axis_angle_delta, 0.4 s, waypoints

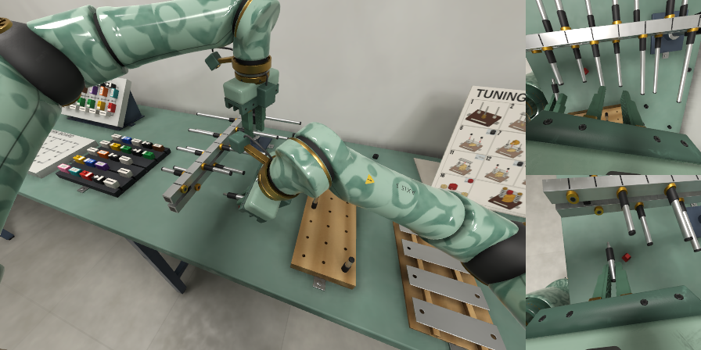R 454 139 115, 21 56 -80, 97 -6 22, 9. L 590 161 204, 12 4 -99, 92 -39 10, 28. Base. Head 17 43. Camera 212 24 432, 70 22 -68, 29 -96 0

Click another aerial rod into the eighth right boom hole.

right position: 0.0 4.7 -0.4; rotation: 0.92 -0.23 0.31 9.9; gripper: 0.0
left position: 0.0 0.0 0.0; rotation: -0.98 -0.07 -0.18 0.1
base: 0.0 0.0 0.0
